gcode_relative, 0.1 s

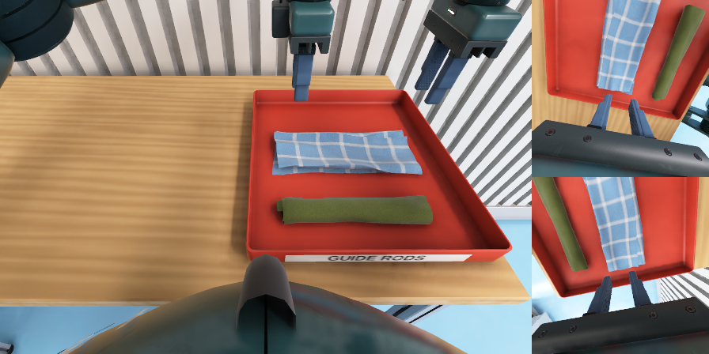R 479 -257 157, 1 1 -100, 100 0 1, 30. L 484 -54 159, 0 -1 -100, -100 -1 0, 30. Base. Head 0 49. Camera 108 0 370, 66 0 -75, 0 -100 0

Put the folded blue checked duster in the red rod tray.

M2
